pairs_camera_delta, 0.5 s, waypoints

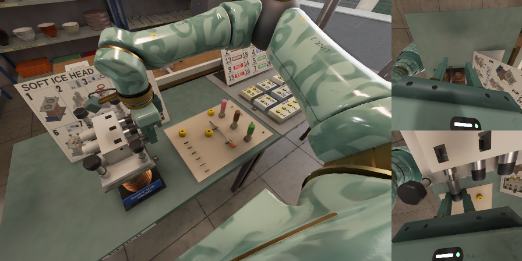R -125 13 417, 0 65 76, -54 -64 55, 24. L -478 42 288, 1 65 76, -30 -72 62, 41. Base. Camera 518, 0 -65 -76

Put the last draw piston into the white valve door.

R: position x=-15 y=+7 z=-6 rotation rx=-0.1 ry=-0.4 rz=+0.1 grip=-23 | L: position x=-2 y=+1 z=+0 rotation rx=+0.0 ry=+0.1 rz=-0.1 | base forward=+0 left=+0 turn_left=+0.0
